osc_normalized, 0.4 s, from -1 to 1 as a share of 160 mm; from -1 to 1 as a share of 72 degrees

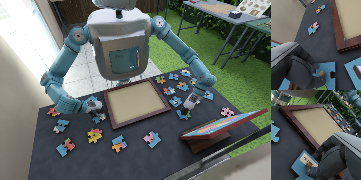R 418 -244 39, 0 0 -100, -23 97 0, 15, tips 15 26 124, 15 68 125, 6 44 74. L 560 249 35, 0 0 -100, -55 84 0, 13, tips 15 -27 124, 15 -66 125, 6 -44 75. Base. Camera 848 -146 677, -64 20 -75, 30 95 -1

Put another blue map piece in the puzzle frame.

[0.000, 0.000, 0.000, 0.000, 0.000, 0.000, 0.68, 0.000, 0.000, 0.000, 0.000, 0.000, 0.000, 0.000, 0.000, 0.000, 0.004, 0.002, -0.045, -0.005, -0.005, 0.000, 0.91, 0.001, -0.018, 0.000, 0.007, 0.026, 0.005, 0.000, 0.000, 0.000, 0.000, 0.000, 0.000]
